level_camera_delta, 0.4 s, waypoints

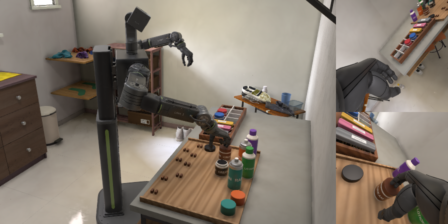R 227 651 1203, 3 100 1, 91 -3 40, 64, tips 13 1 105, 20 78 105, 5 78 104, -9 34 55, -18 33 49. L 127 461 2016, 0 100 -1, -81 1 58, 15, tips 13 -25 105, 20 -53 105, 5 -54 105, -9 -34 55, -18 -33 50. Base. Camera 734, 0 37 93, 100 0 0

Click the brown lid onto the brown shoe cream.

R525491510499499503498t500500500i500497500m500498502r500500500l501500500 L502500499500500500501t499500499i500500500m500500500r500500499l500500500 B500500500
